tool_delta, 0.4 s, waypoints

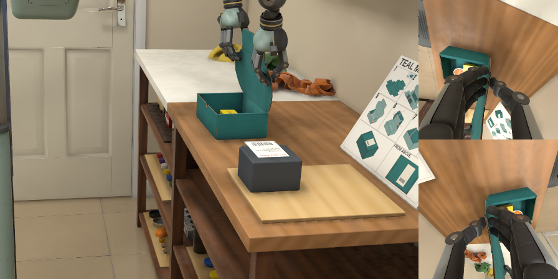R 185 420 1825, 6 97 23, -99 8 -9, 0, tips 0 -11 146, 23 7 147, 0 7 147, -23 9 148. L 113 420 2101, 16 97 -18, 90 -8 42, 0, tips 0 9 146, 23 -9 147, 0 -9 147, -23 -10 147. Base. Camera 1489, 2 32 95, 100 -5 0

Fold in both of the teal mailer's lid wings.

R495524502508495561499t500513493i500495498m500495497r500491496 L495476503492494440501t500488494i500505498m500506497r500505498 B500500500
